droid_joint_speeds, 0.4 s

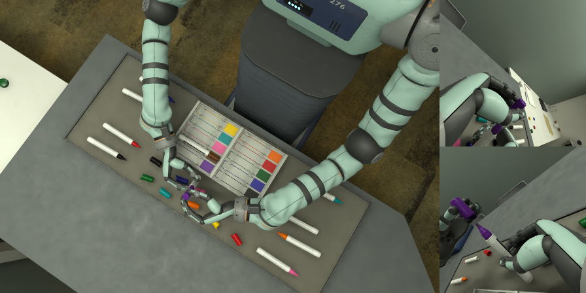R joints 27 31 -36 82 105 -27 45, 519 -49 895, -2 99 -11, 94 -2 -34, 11, tips 13 25 105, 18 48 105, 4 48 105. L joints 33 11 -20 73 109 -43 47, 554 -30 990, -11 -98 18, -93 16 32, 11, tips 13 -28 104, 17 -52 105, 3 -53 105. Torso joints 305. Base. Camera 560 63 1893, -16 -10 -98, -54 84 0

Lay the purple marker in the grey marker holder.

[-0.07, -0.06, 0.05, -0.05, 0.07, -0.04, -0.15, 1.00, 0.000, 0.000, 0.000, 0.000, 0.000, 0.000, 0.000, 0.000, 0.000, -0.08, -0.01, -0.09, -0.08, 0.22, 0.07, -0.28, 1.00, 0.000, 0.000, 0.000, 0.000, 0.000, 0.000, 0.000, 0.000, 0.000, -0.001, 0.000, 0.000, 0.000]
